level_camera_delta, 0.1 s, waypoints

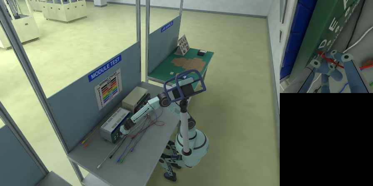R -195 1290 1034, -40 88 26, 75 47 -46, 17, tips 0 27 100, 10 -1 142, -12 1 143. Base. Camera 1350, -1 61 79, 100 1 0

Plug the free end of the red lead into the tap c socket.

R501500500500500500486t500501501i494503496m508501495 B500500500
